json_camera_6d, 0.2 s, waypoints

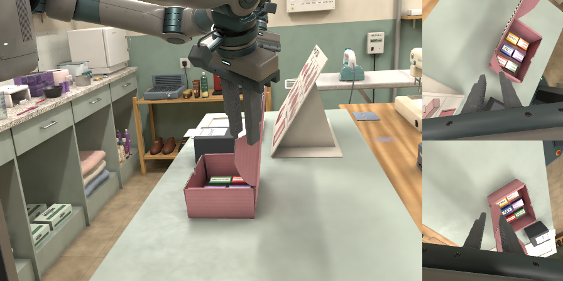R 59 -15 766, 12 76 64, -69 -39 61, 30. L 107 -107 1062, 0 99 -11, -87 -6 -49, 30. Base. Camera 406, -7 -95 -29
{"right": {"position": [0.059, -0.015, 0.766], "rotation": [-0.712, 0.515, -0.477, -0.691, -0.394, 0.606], "gripper": 0.030}, "left": {"position": [0.107, -0.107, 1.062], "rotation": [0.490, -0.095, -0.867, -0.872, -0.056, -0.486], "gripper": 0.030}, "base": [0.000, 0.000, 0.000]}

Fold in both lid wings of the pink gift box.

{"right": {"position": [0.066, 0.009, 0.759], "rotation": [-0.426, 0.743, -0.517, -0.893, -0.251, 0.374], "gripper": 0.030}, "left": {"position": [0.118, -0.091, 1.078], "rotation": [0.184, -0.290, -0.939, -0.983, -0.080, -0.168], "gripper": 0.030}, "base": [0.000, 0.000, 0.000]}
